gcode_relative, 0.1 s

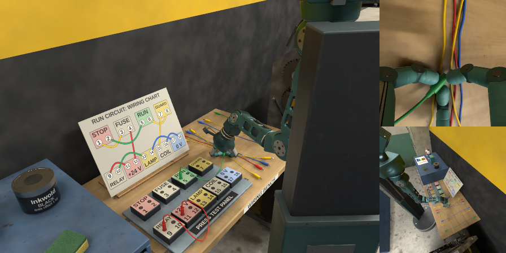R 448 200 5, 50 -5 -87, 34 -91 25, 14, tips 0 -15 136, 13 7 136, -14 8 136. Base. Camera -655 310 757, 87 3 -48, 1 -100 -4

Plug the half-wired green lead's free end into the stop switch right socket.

G91 G1 X-0.2 Y-0.2 Z3.4 A0.0 B0.0 C0.0 S0.0
